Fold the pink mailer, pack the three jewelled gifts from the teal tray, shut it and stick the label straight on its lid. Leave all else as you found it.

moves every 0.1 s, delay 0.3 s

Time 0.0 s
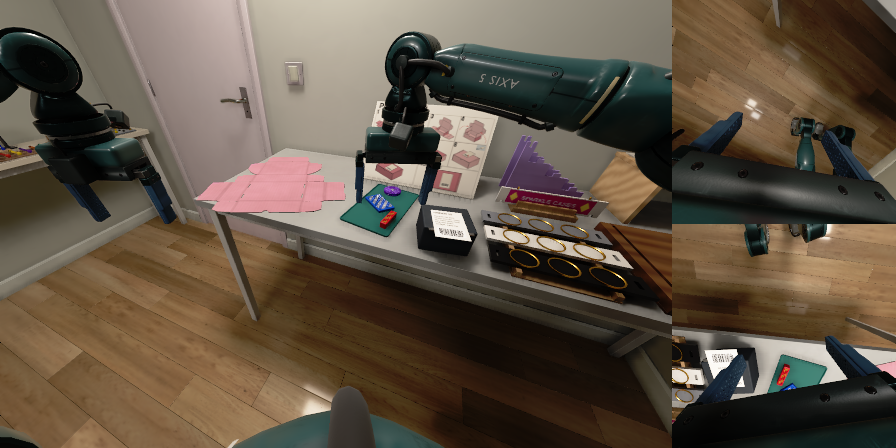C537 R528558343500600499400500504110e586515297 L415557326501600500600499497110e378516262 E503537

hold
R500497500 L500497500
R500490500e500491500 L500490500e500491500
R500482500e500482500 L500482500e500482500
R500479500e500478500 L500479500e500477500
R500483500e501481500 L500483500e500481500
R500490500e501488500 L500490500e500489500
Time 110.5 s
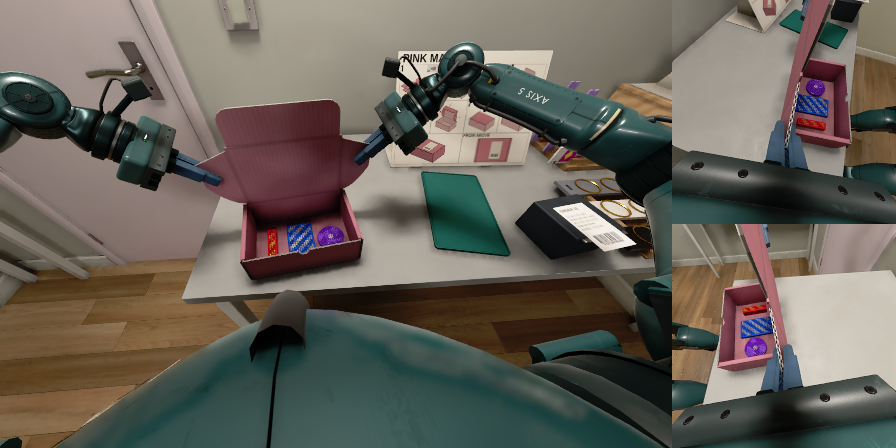C550 R512568348428569492480490598002e607542305 L446567333567569527528510405002e374532253 E490549

R501501493499530503500 L503501494499471497500
R500502493499529503500 L504501494499472497500
R499502494498529502500 L505501495499472497500e501506506
R498502494498530502500e493504509 L506501496499471497500e504511517
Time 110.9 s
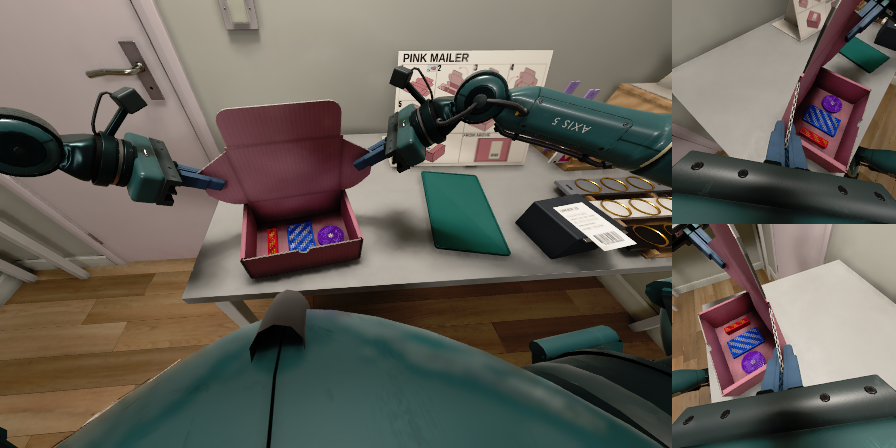C550 R512568345428565524523490597002e616539296 L448567330554565554564510424002e371529243 E490549

R496502495498531502500 L506501497499469497500
R495502495499533503500 L507500498499468497500
R494502496498533503500 L507500499499467497500
R494502496498533503500 L507500500500467497500
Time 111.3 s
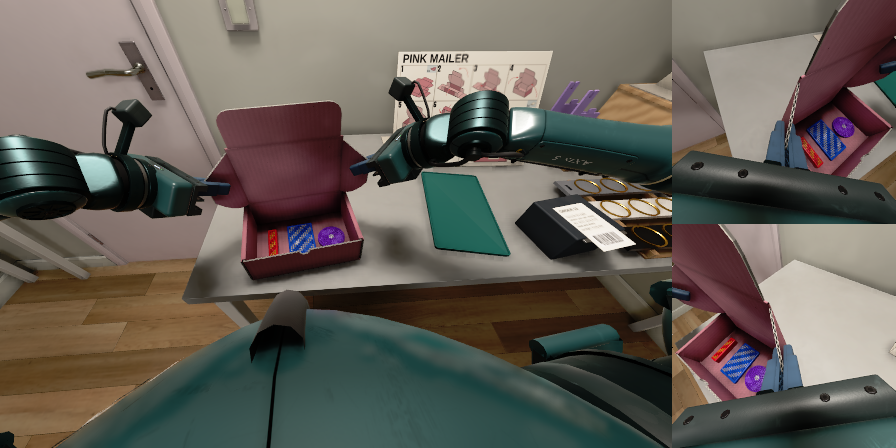C550 R511569342441563551561493579002e617539296 L450568328531562572589507455002e371531245 E490549

R495502497499529503500e455501533 L506500501500472497500e532491548
R497502499500517502500 L503500501500484498500
hold
hold
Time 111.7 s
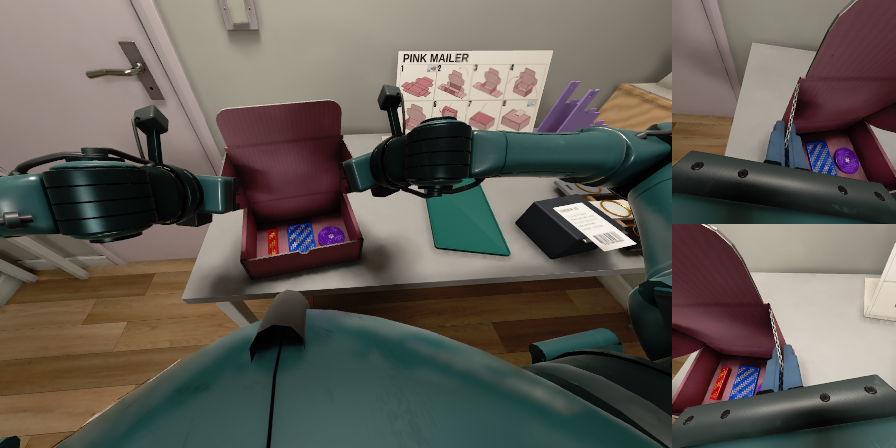C550 R508568339467561572590498544002e603542308 L453568327499561579600502500002e379530263 E490549

R501501501500501499540 L499500499499499500540
R501501501500501499540 L498500499499499500540
R500501500500500500540 L500500500499500500539
L500500500
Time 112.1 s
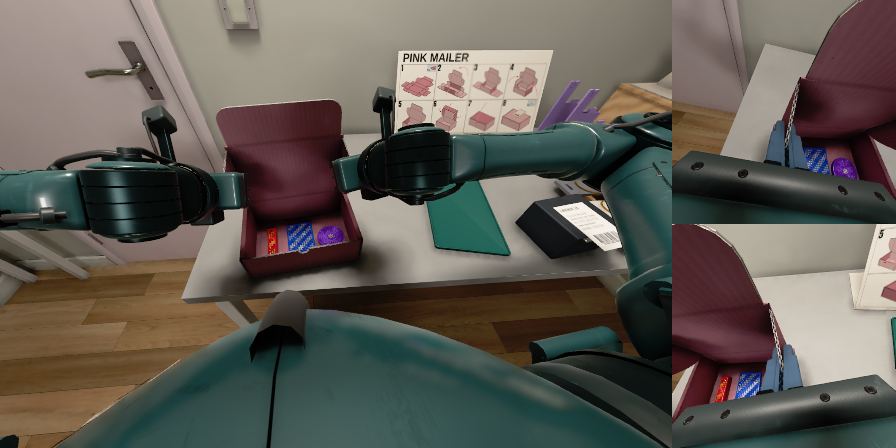C550 R508568339472561575593499536002e596541313 L454568328493561579600501508002e384528270 E490549

hold
hold
hold
hold
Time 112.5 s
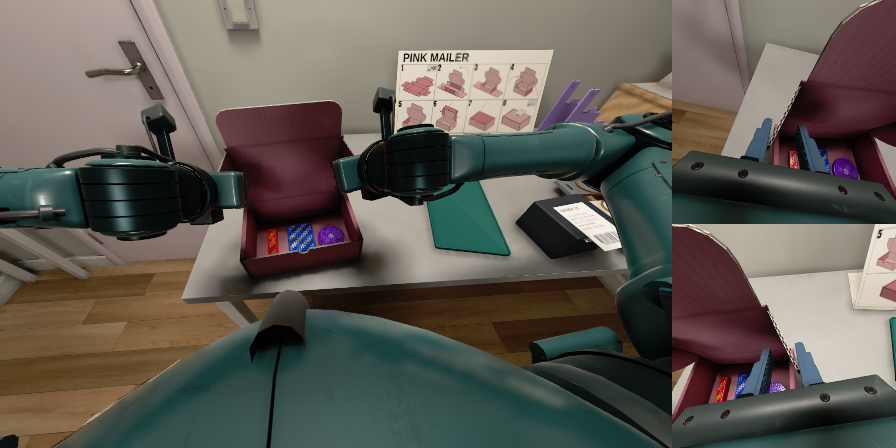C550 R508568339473561575594498535036e596541312 L454568328492561579600502508038e384528270 E490549

R499500500 L501500500
R492501497 L509500500
R482501494499500501500 L519500501500500499500
R478500494498500504500 L522500503501500495500
R480498497498500509500 L520499505502500491500
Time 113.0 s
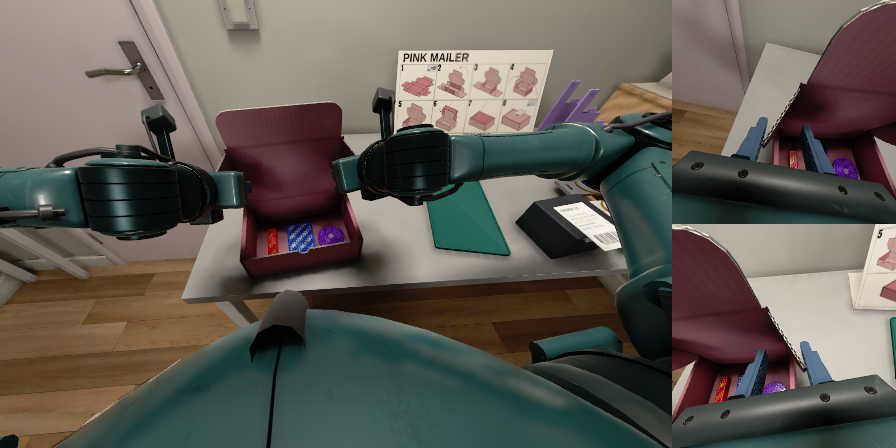C550 R508568339473561575594498535045e596541313 L454568328492561579600502508045e384528270 E490549

R483497500498500511500 L516498507502500489500
R485497502498499511500 L513498509502501489500
R495499501499499503500 L503500503500501497500
R509502498501498494500 L492503495499501507500
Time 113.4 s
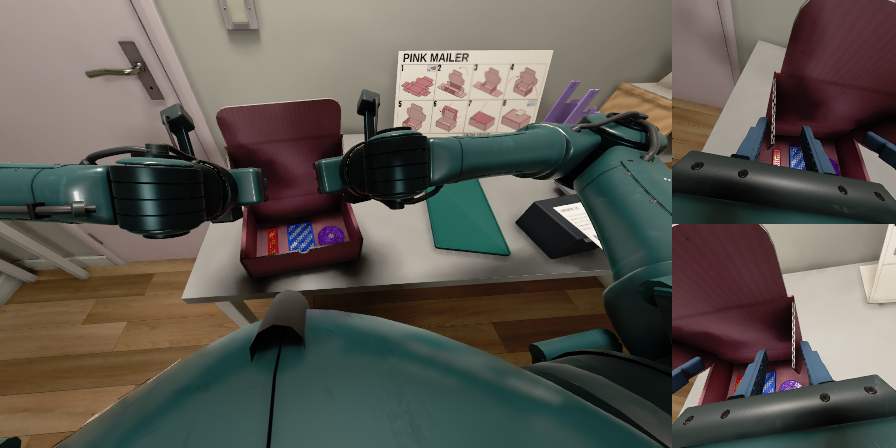C550 R500568337469560574594507534045e589543316 L462567329497560580599493509046e389529276 E490549

R524503501503492488500 L477504491498509512500e482493477
R536502506504483488500e554488469 L464503491498518512500e460496448
R538492499500474488500 L464492483494526510500
R534480486495468488500 L475481473490532508500
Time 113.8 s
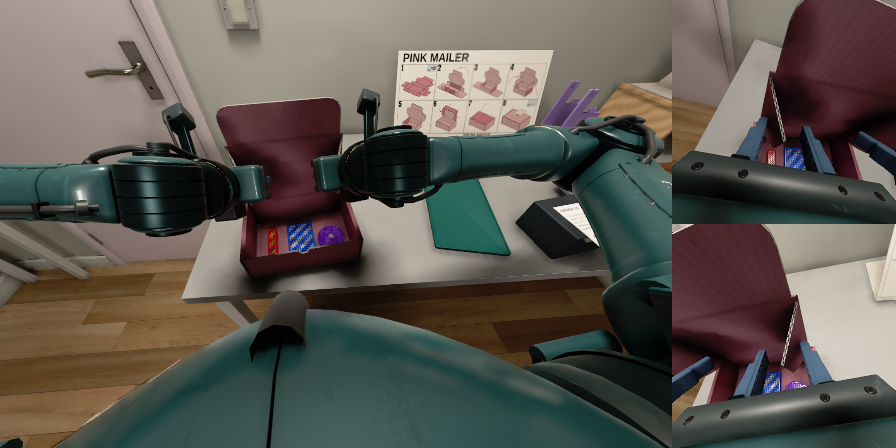C550 R500568337467560573593506536045e589544316 L462567329498560580600494507045e389530276 E490549

R526480485495466492500 L483480476492534505500
R521489496499467496500 L483489488498533503500
R517497506501469499500 L482497498501531501500
R514500510503470502500 L483501504503530500500
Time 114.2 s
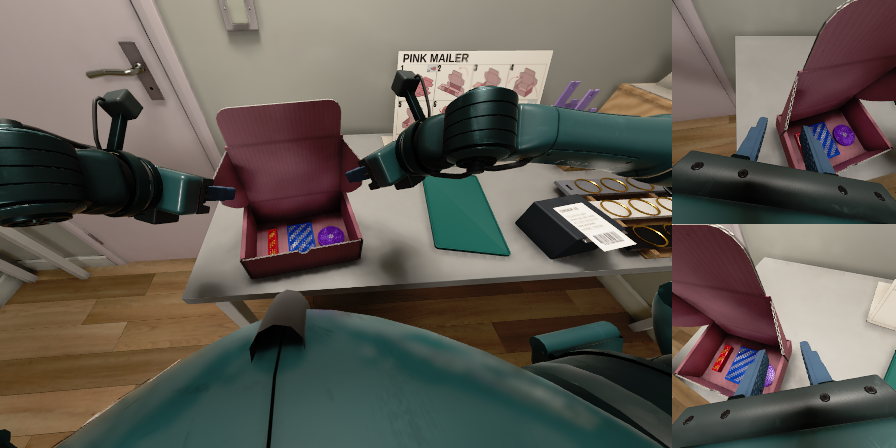C550 R515564335453568556573494568045e612537301 L449563321519568570595506469045e374527251 E490549

R512502512504470503500 L485503507504530499500
R507504516504469504500 L488505511505531498500
R500506519503468505500e488515518 L492506517505532496500e501513517
R495507520502468506500e479519528 L496507520504532495500e506516530
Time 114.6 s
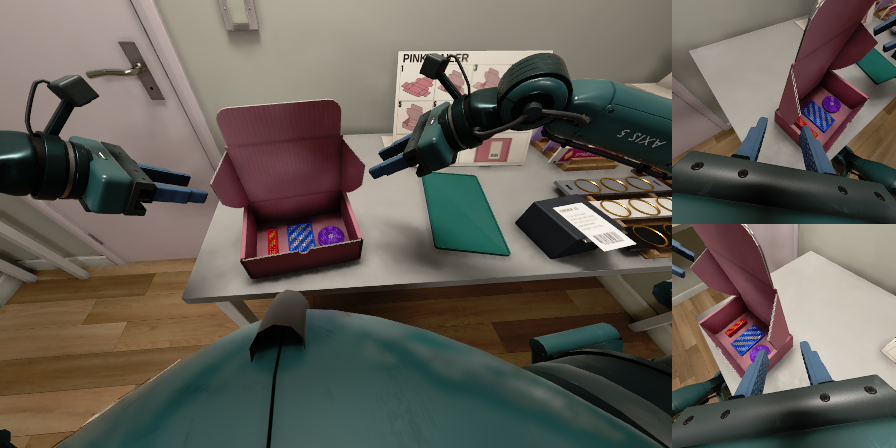C550 R521563337433567532537492593045e623538287 L442562320547567557573507432045e368532232 E490549

R494506518501471505500e476517530 L499506519503529495500
R494504514501477505500e477512526 L500504515503523496500
R496502508501487503500e486506515 L500502509503513498500
hold
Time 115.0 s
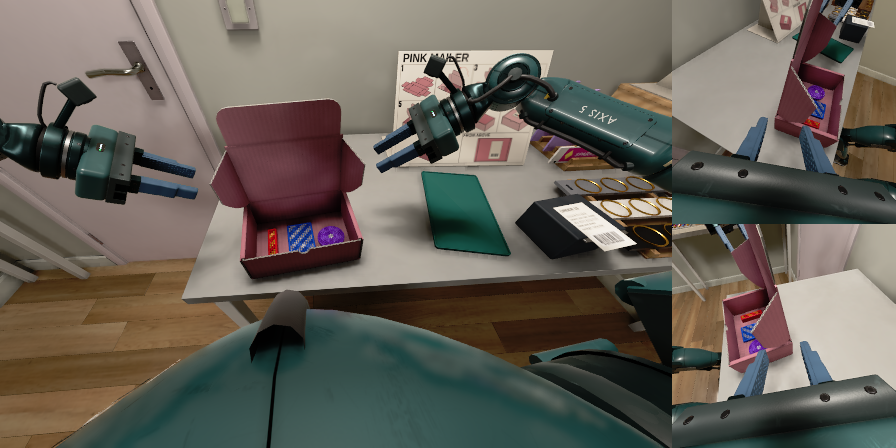C550 R522565345421561501494490599045e619543292 L439564327571561534537509407045e369537238 E490549

hold
L500500499
R498501500500500500500 L502501501500500499500
R487502500498500503500 L513503505499500496500
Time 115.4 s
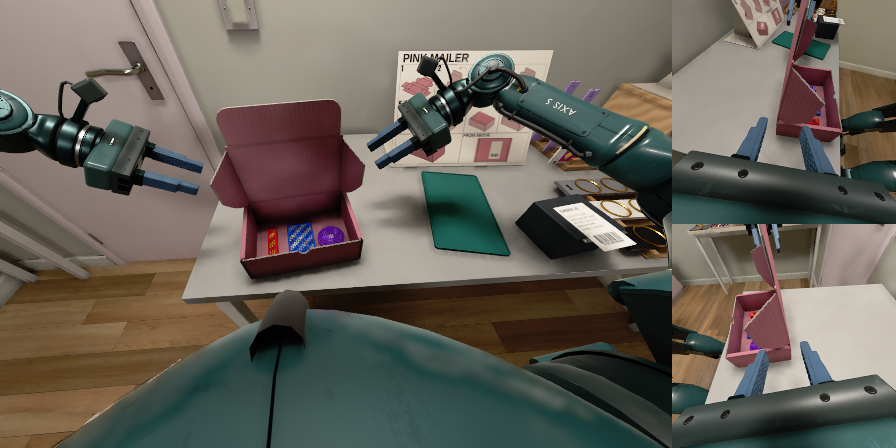C550 R520565348419558488478489597045e613546299 L439565330578558524521511403045e371540247 E490549

R476503499497499506500 L524504508499500493500
R472502495498499505500 L529503507500500495500
R472501491 L530501503
R472500489 L530500501
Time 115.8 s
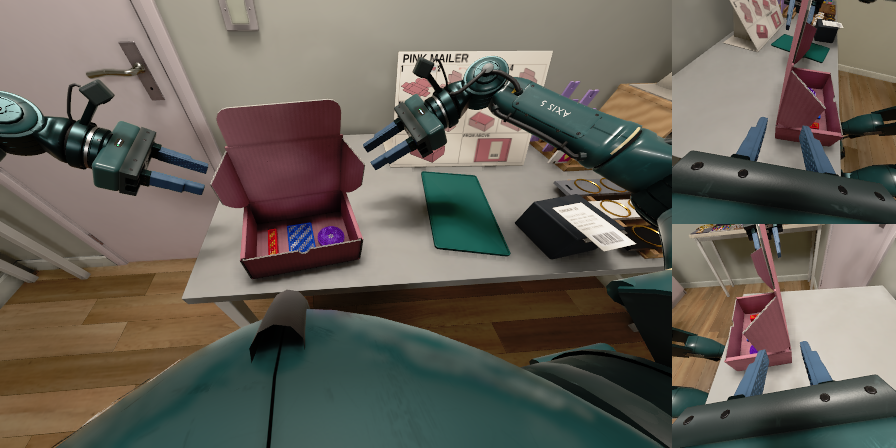C550 R517566348418556487478490597045e612547300 L442565331580555523522510403045e372540248 E490549

R472500490 L529501502e506497514
R474500492 L527500503e507496515
R478499494 L522499504e507497514
R487499497 L513500502
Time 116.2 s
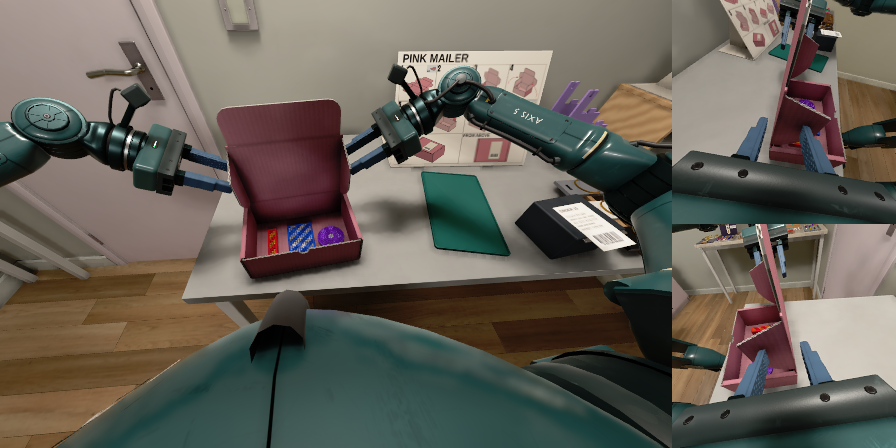C550 R505567344416553486478490597045e608549303 L454566333582553523522509403045e374542253 E490549

L505500501
L501500500
hold
L500500500500500499497
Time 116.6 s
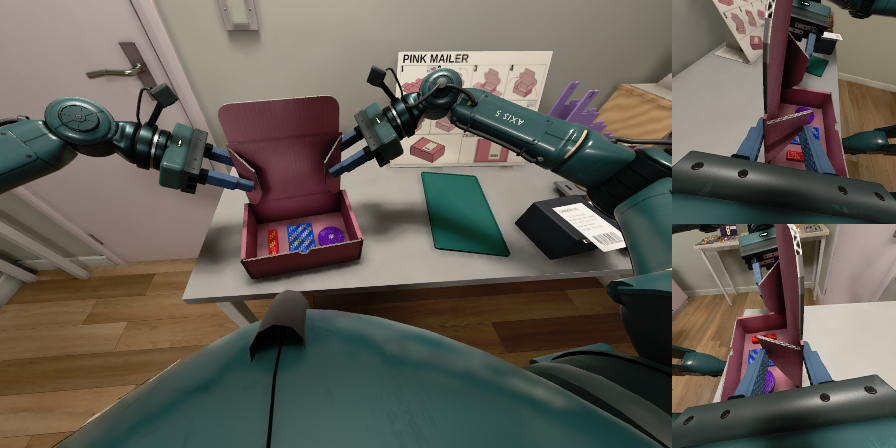C550 R498566342416553486478490597045e604549306 L462566334582553523522509403045e376541258 E490549

L500500500500500500490
R500501501 L500500500500500500500
L501501500500500500509
hold
hold
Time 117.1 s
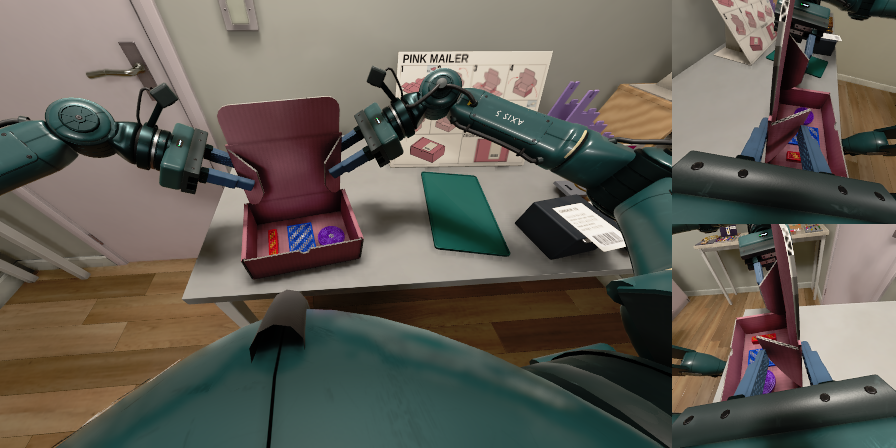C550 R498567342416553486478490597045e604549306 L462566334582553523522509403036e376541258 E490549

L500500500
hold
hold
R500501501499500500460 L500500502500500500460
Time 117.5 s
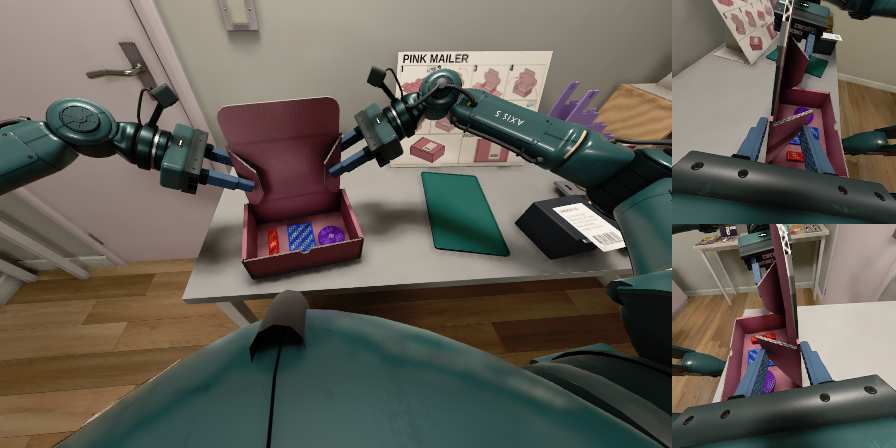C550 R498567342416553486478490597045e604549307 L462566334582553523522509403045e376541259 E490549

R499500505498500500460 L499499505498499500460
R498500509497499499460 L498499509496498499460
R498500510497499499490 L498499509
R499500507500500500490 L499500506500500500500
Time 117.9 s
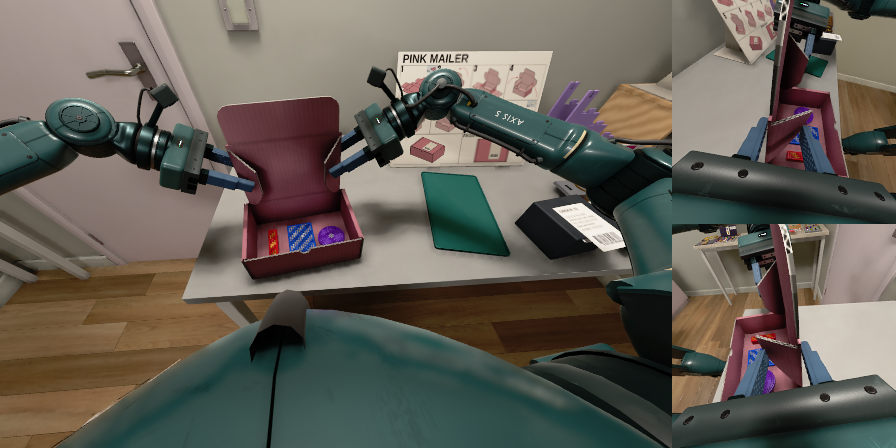C550 R498567343416553486478491597044e604549307 L462566334582553523522509403040e376541259 E490549

R500501499508500502490 L500501498507500502500
R502502491516500504479 L502502490515500503500
R500504482522500505500 L499504483523500505500
R497507479527501506500 L496506480527500506500e485501466
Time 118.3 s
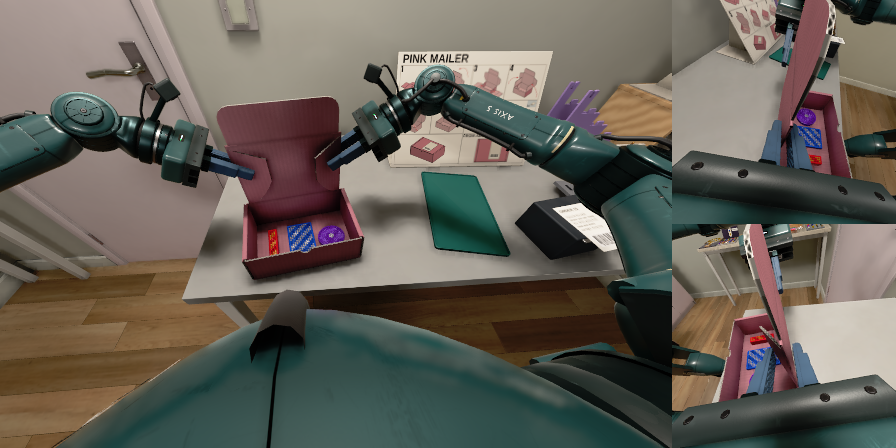C550 R498567346417553483477494597021e601549309 L461566337582553523523506403007e378541261 E490549

R494509480529501507500e522503480 L493509479528499506500e486501463
R494510482526501507500 L493509481525499505500
R495506489516502504500 L495506488516499502500
R498502496506502502500 L498502495506500500500
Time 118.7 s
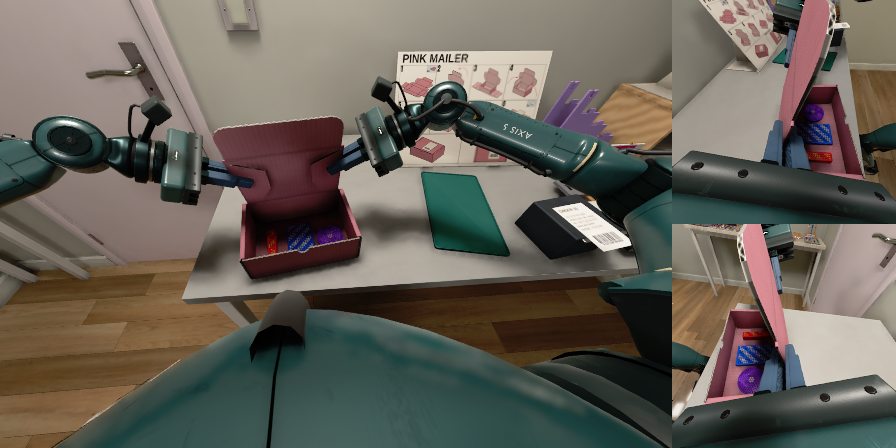C550 R498568340413550497477465591006e608551303 L461567332578550537521535409006e373542251 E490549

hold
hold
R500500502500502501540
R500500502500502501540
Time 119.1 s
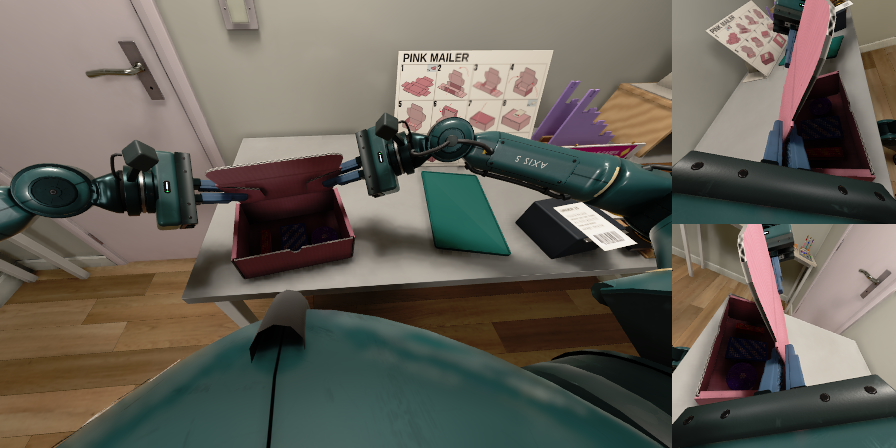C550 R496570334411544509479443579006e613551298 L459569326575544549518558420006e370543242 E490549

R501500501500501501540
R501500500500501501538
R500500500
R499500499500500500500
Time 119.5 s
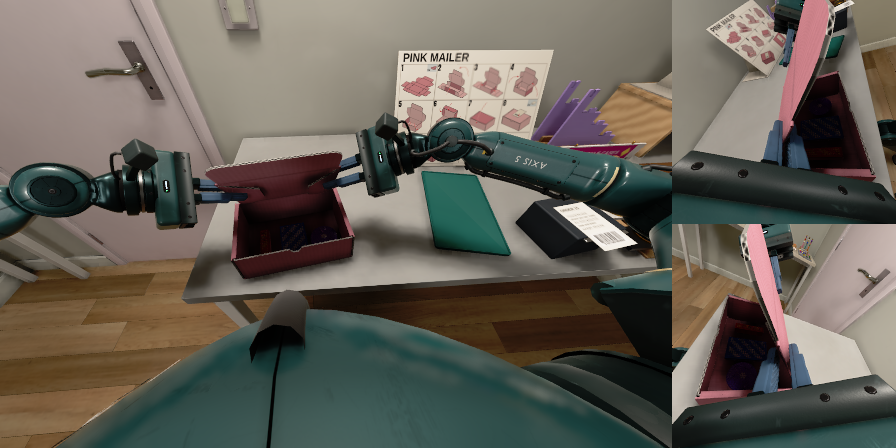C550 R496570335411544509480443580020e613551298 L459569327575544549519557420006e370543242 E490549

hold
hold
R500500500
R502500501
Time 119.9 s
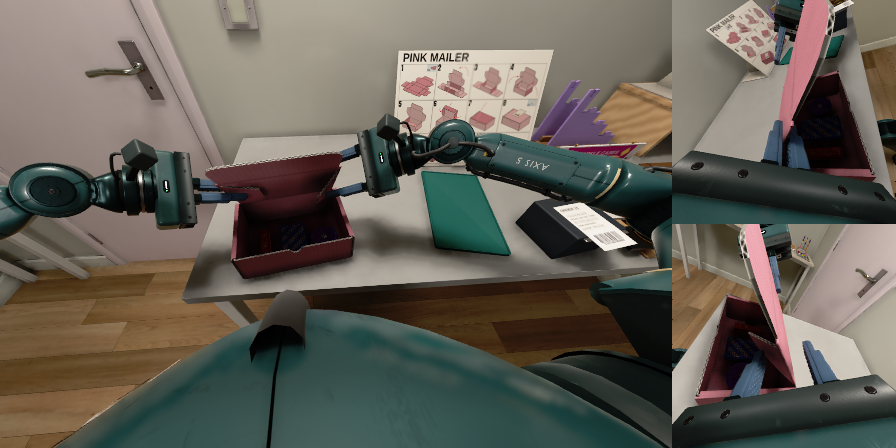C550 R496570335410543510481443580056e613551298 L459569326575544549519557420006e370543242 E490549

R507499502
R521493502501502498500
R535485502502504495500
R541475500502506492500
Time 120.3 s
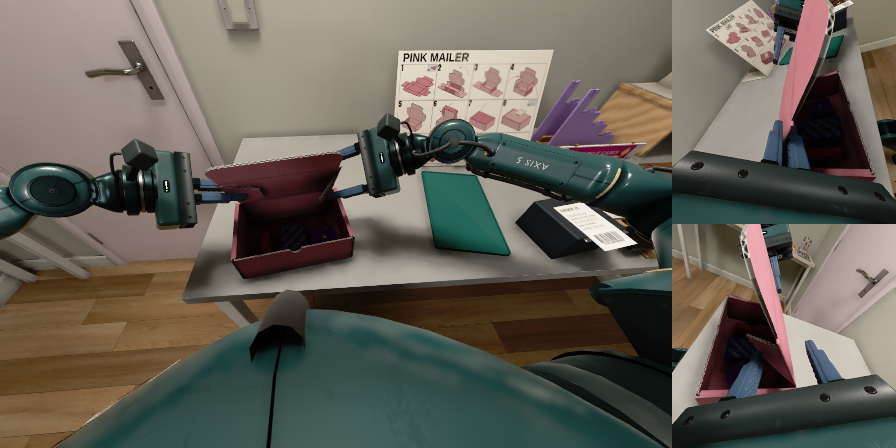C550 R497570335410543510481443580058e613551298 L459569326575544549519557420006e370543242 E490549

R537468499502507490500
R521456500502507489500
R502449500502507489500
R485451499499507489500
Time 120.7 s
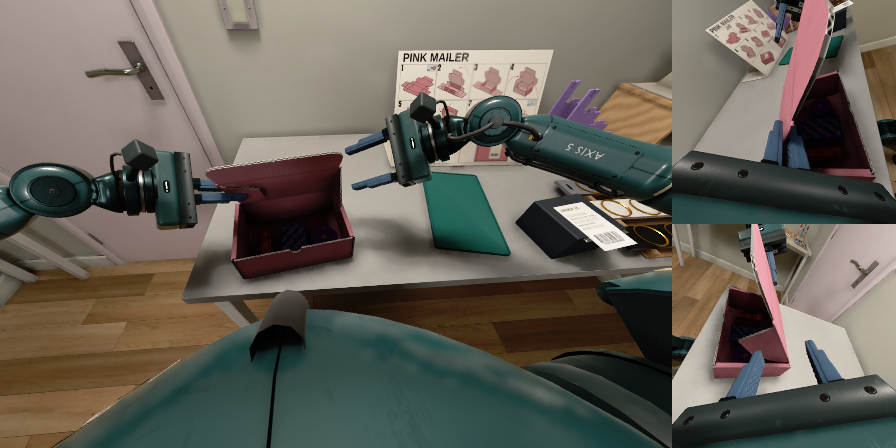C550 R511563335415550516481443580058e620546290 L459569326575544549518557420006e370543242 E490549

R474460497495506489500e466471539
R462480494489504490500
R454498491484503491500
R450510489482503491500
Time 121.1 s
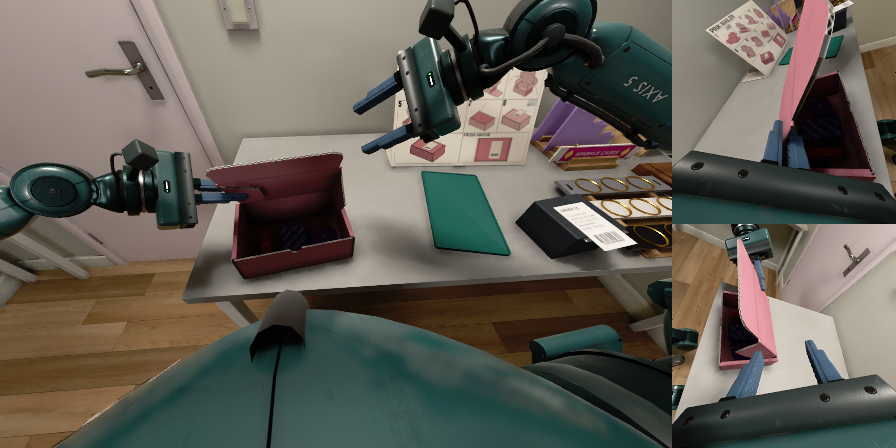C550 R510543335426563524480445581058e618538294 L459569326575544549518557420006e370543242 E490549

R453511488483502492500
R469512485489501495500
R488512482
R498517482
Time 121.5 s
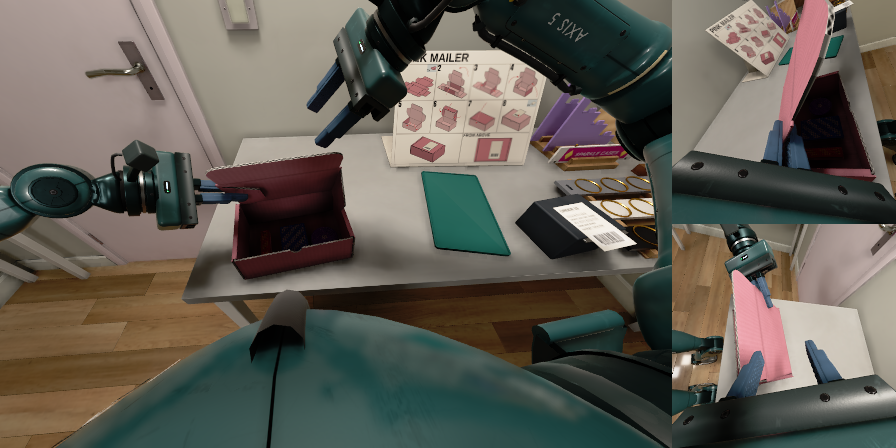C550 R492543331437577512478467592058e598528311 L459569326575544549518557420006e370543242 E490549

R498523483
R495529485501500500500
R492534486502500500500e500510501
R490535491505500502500e500512501 L501500499503498499500
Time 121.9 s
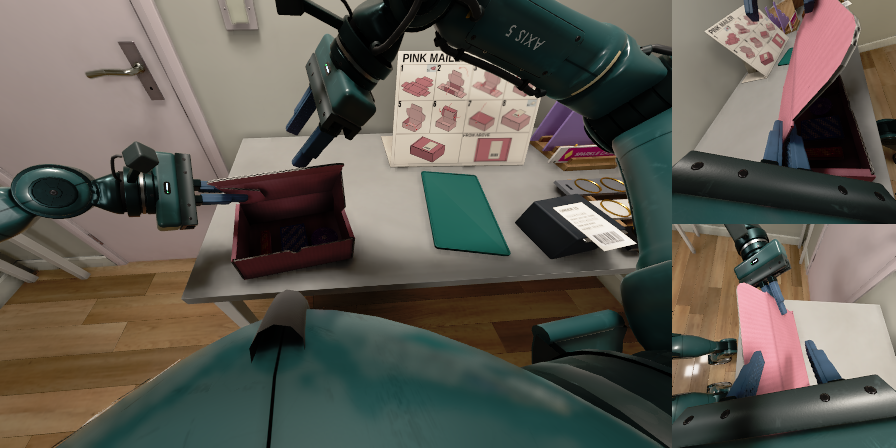C550 R486548325439579508478474594057e590528315 L459570326575544549518558421006e370543242 E490549

R489535494508499503500e499512501 L502503496509498501500
R490533496509500503500e498515502 L503508493516498502500
R491531496509500503500e498515502 L503510491519499503500
R494520498506500502500 L503507493513500501500
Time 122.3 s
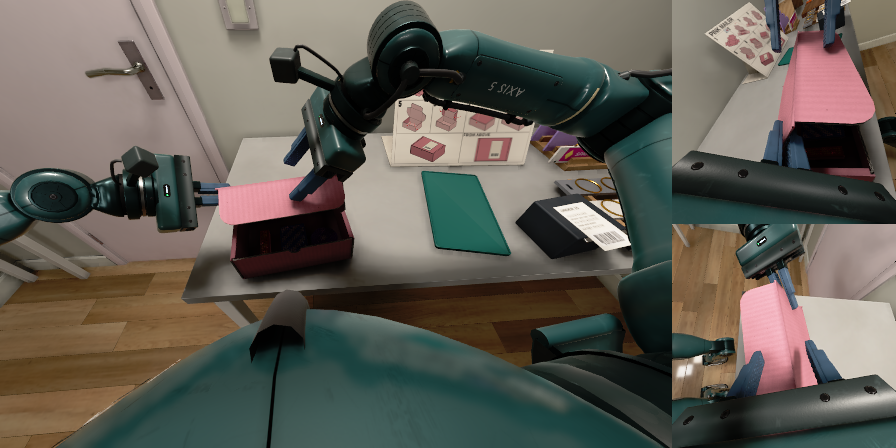C550 R484560320439578512478469593058e591531315 L459570325575543551517562423006e370543241 E490549

R498509500
hold
hold
hold
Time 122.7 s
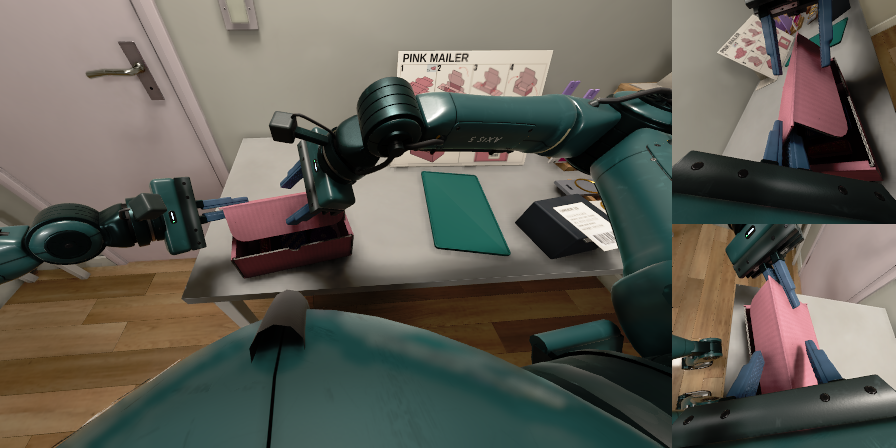C550 R481570318437575518479460589058e590536316 L459574323572534560515577438006e369544236 E490549

R498504503502499501500 L503502497502501499500
R496508504503499501500 L503504496506501500500
R497513503503499501500 L504507494510501501500
R498515500503500501500 L505510493513501502500
R500515498 L505511493515501503500
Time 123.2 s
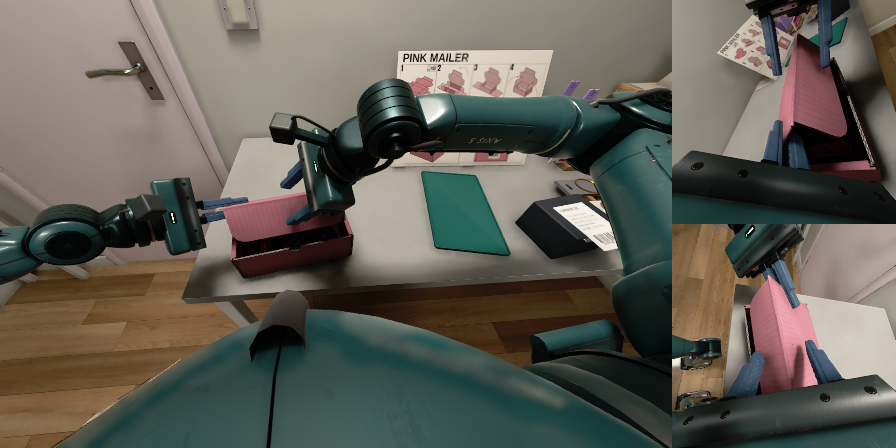C550 R481571318436575519478459589058e590537316 L460574323572534560514578439006e369544236 E490549

R500513498 L506512493514501502500
R500511498 L506511493513501502500
R500508498 L505511494512501502500
R500504498 L504508495509502501500
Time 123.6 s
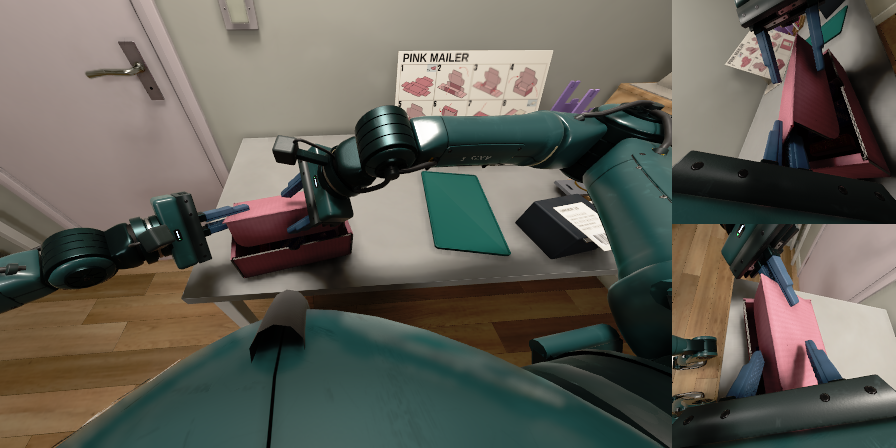C550 R481576318436574520478457587058e590540316 L460577321571526566511588454006e369550232 E490549

L503505497
hold
hold
hold
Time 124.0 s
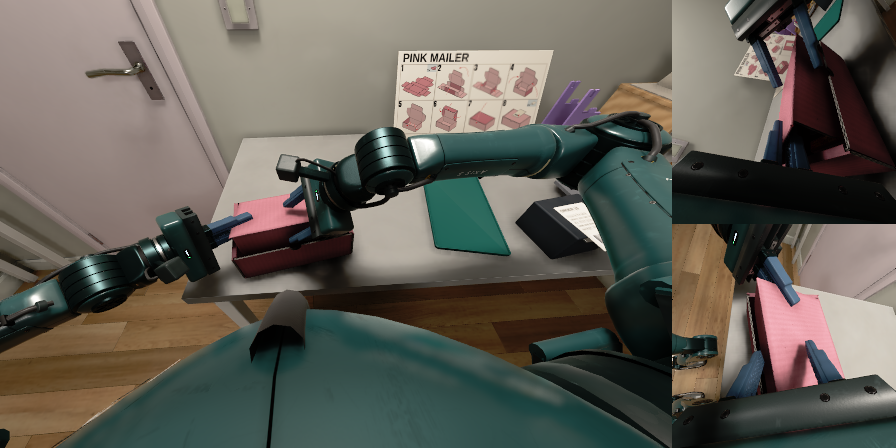C550 R481580316436574520478457587058e590543315 L460580320570517570507595469006e371561227 E490549

R500501496501499501500 L501501499500500499514
R501504490501498501500 L499500500500498499500
R501504491 L496499500
L492498499
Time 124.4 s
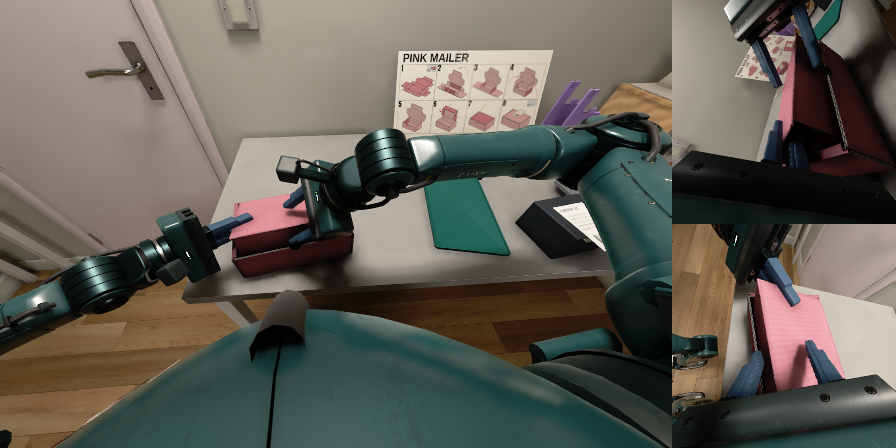C550 R481581316436574520478457587058e590543315 L460581320570517570507595470006e371561227 E490549

L480498494
L467499488
R501501498499500499500 L459497485
R501501496497500499500 L458494485
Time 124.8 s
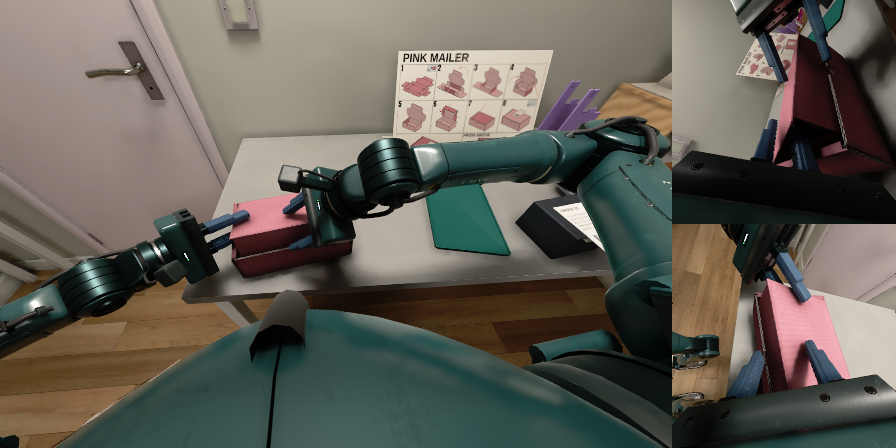C550 R481581313435573520477456587058e591544315 L459580319569517571508595470020e371562225 E490549

R502502494495500499500 L459486485499500500500
R502504492494500499500 L461480487497500500500
R502506493494500498500 L468482494490499499500e505470479
R501508495 L476488502482497499500e504471495
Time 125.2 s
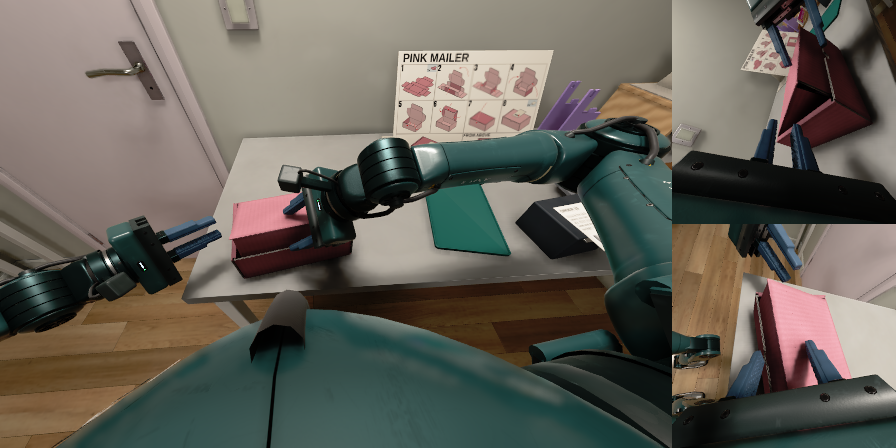C550 R482581313436574519477457587058e591544315 L444579314569516571508595471020e368544216 E490549

R501509497497500499500 L481493506478496499500
R500510497 L484496507476496499500
R500508498 L488497508476496499500
R500509499499499500500 L491501509476496499500e501481519
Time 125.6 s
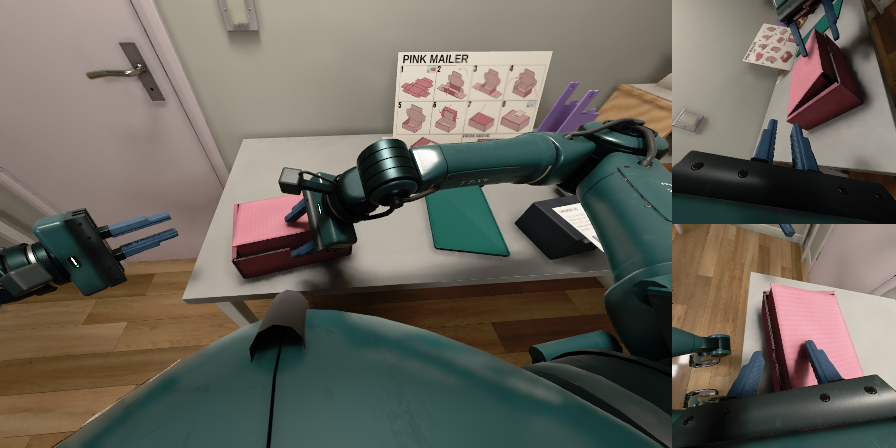C550 R482584310437576514476463590058e591545315 L430572311567524570509591459020e370531207 E490549

R500509499 L491501510474496498500e502480524
R500510500 L490501510470495498500e506468531
R500509500 L490502511467494499500
L490501512464494499500
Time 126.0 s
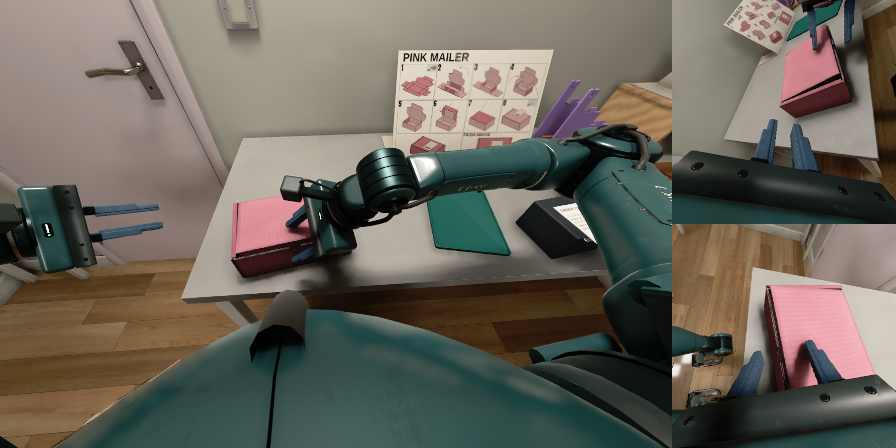C550 R482587309437577512476465590058e591546315 L425571314565546561513572432020e370521212 E490549

R500500500 L491500512464494498500
R500492500 L493500510469495498500
R503481501499501499500e500485501 L495500507477496499500
R514472506497505496500e507476498 L497499503487498500500
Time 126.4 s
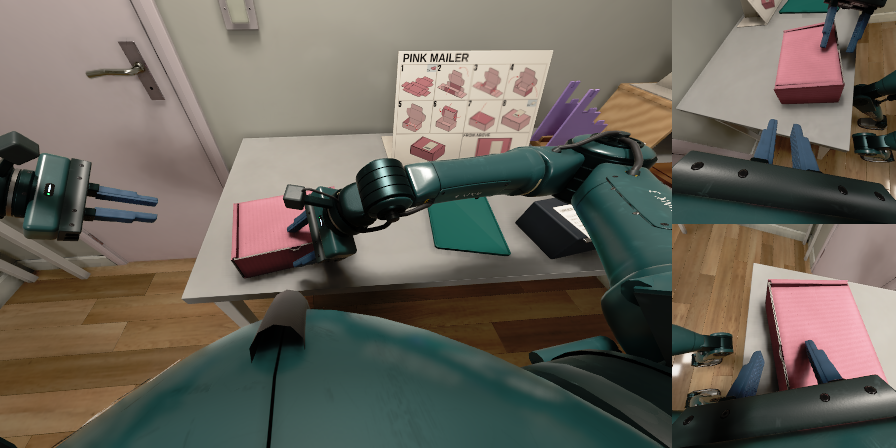C550 R482590309437576512475465590058e591548314 L421572318562568539521534408020e375505229 E490549

R527469512495510492500e514472494 Le503499506
R540473517493515489500e520473490 Le499504498
R547479519491518487500e522478487
R551480521490519487500e523479484
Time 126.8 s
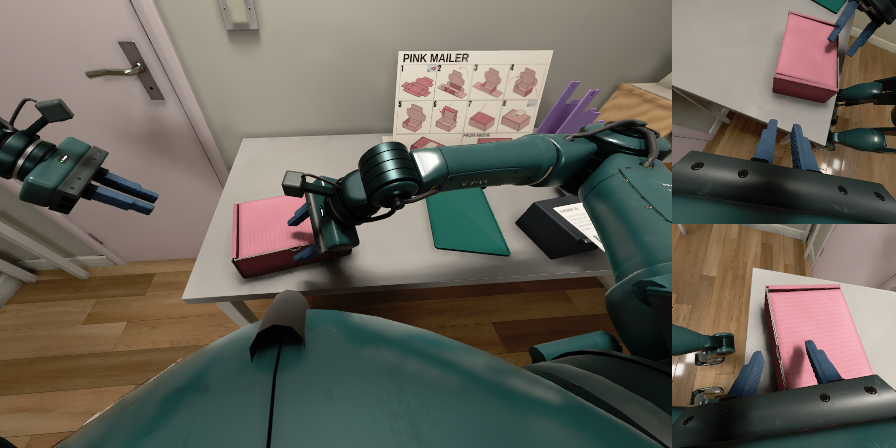C550 R485584310439578512477468592058e592544314 L419572321562577517526500403020e383497245 E490549

R550482520490518487500
R542485516492515489500
R530488512494511491500
R517495507497506495500
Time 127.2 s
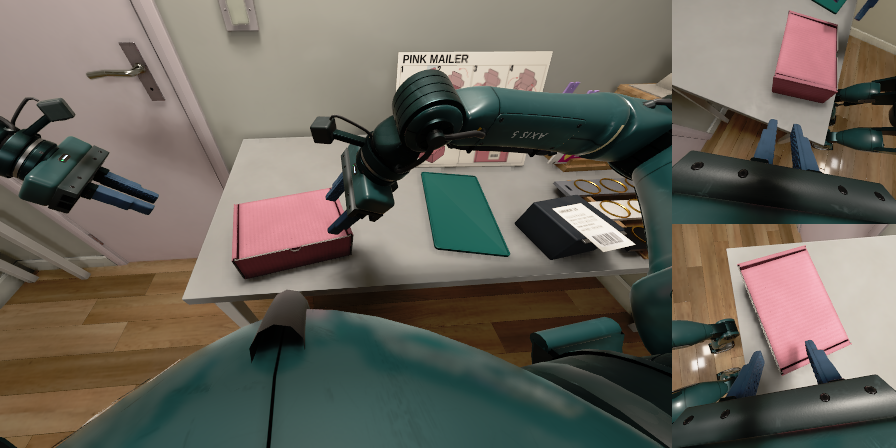C550 R503574318456589515495481598058e601534309 L419572321562577517526500403020e383497244 E490549

hold
hold
R500500500
B499499499
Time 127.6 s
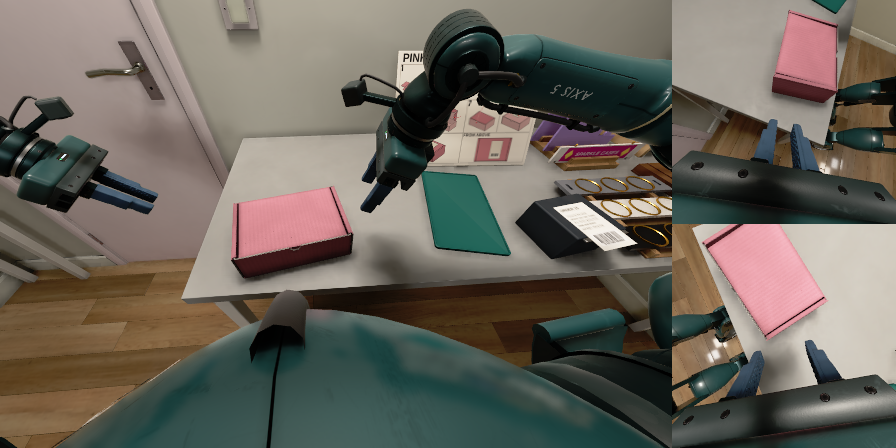C550 R516568323470594513510490599058e605529306 L419571321562577517526500403020e383497244 E490549

B492496496
B480490491
B466484486
B454479481
B447475477
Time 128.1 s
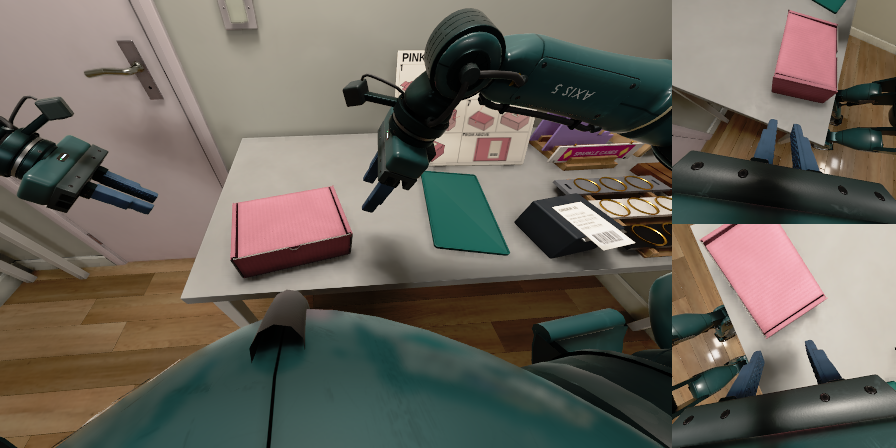C550 R516569323470595513510490599058e606529305 L419572321562577517526500403020e383497244 E490549

B443474475
B445475476
B450477478
B459481482
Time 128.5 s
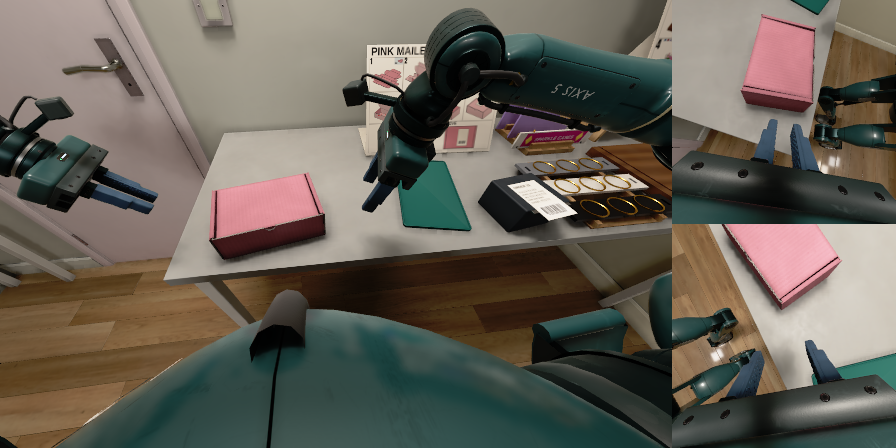C550 R516568323470595513510490599058e606529305 L419572321562577517526500403020e383497244 E490549

B471486487
B485493493
hold
hold
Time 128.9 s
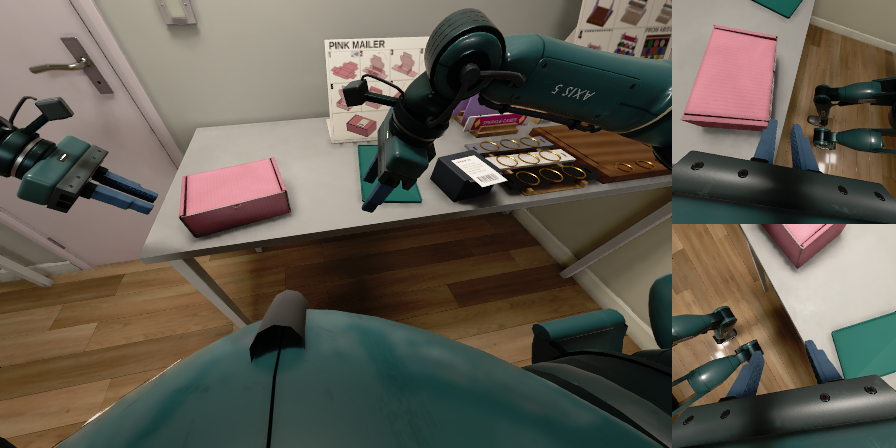C550 R516568323470594513510489599058e605529306 L419571321562577517526500403020e383497244 E490549

hold
hold
hold
hold
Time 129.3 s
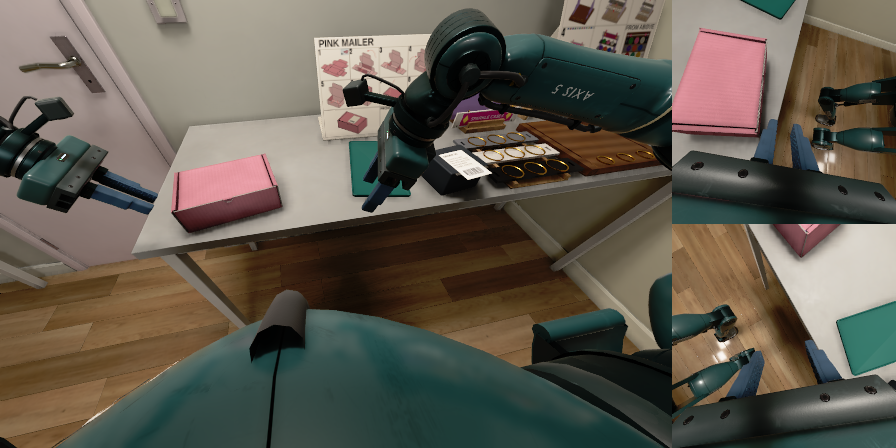C550 R516568323470594513510490599058e606529305 L419572321562577517526500403020e383497244 E490549

R503502508499509505468
R506504518498519510500
R512507528497530516500
R517508535496536520500
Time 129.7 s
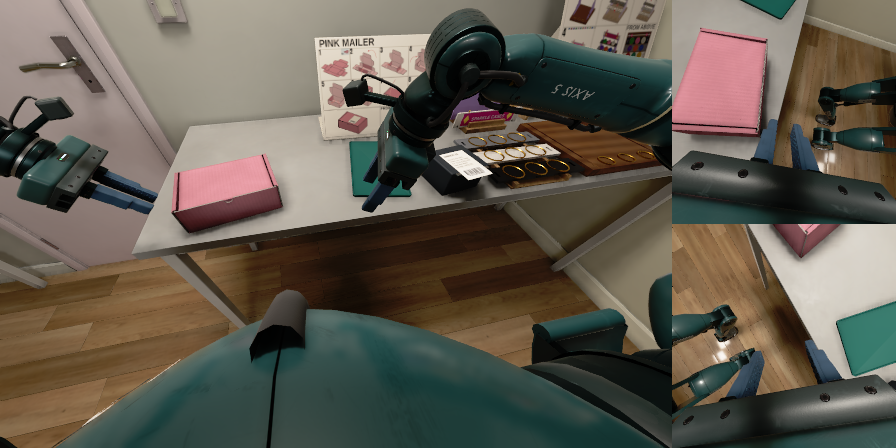C550 R516568323470594513510490599058e605529306 L419571321562577517526500403020e383497244 E490549

R523508537495540523500
R528507537495540524500
R535507535496539525500
R541506533496539526500
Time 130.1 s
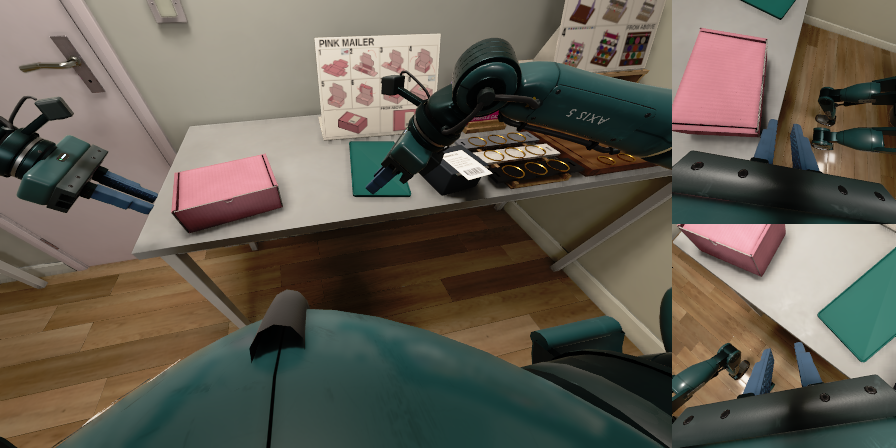C550 R522571335456586525553503585026e614535299 L419571321562577517526500403020e383497244 E490549

R548505529496538527500
R553504526497537528500
R559504520497536529500
R563503513498534530500
